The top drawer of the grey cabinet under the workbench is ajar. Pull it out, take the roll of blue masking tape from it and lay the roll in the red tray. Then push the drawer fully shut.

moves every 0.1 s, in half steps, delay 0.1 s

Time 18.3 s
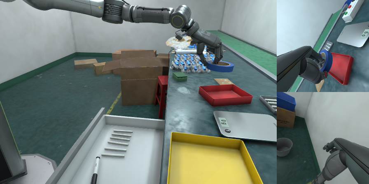C524 R361558225500600500558500418114t518487647i525624648m505625649r485625645l467623622e292554288 L582555450524594525412511545011t518459648i528430649m508430649r488449567l474450560e467500486

L574484505
L550490501502506498500
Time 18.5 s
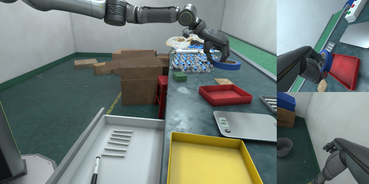C524 R361558225500600500558500418114t518487647i525624648m505625649r485625645l467623622e292554288 L591553451526594524413512547011t518459648i528430649m508430649r488449567l474450560e473501474

L526496498
hold
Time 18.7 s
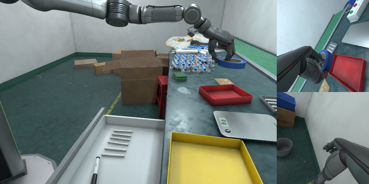C524 R361558225500600500558500418114t518487647i525624648m505625649r485625645l467623622e292554288 L594553451526594524413511548011t518459648i528430649m508430649r488449567l474450560e475501468

hold
hold
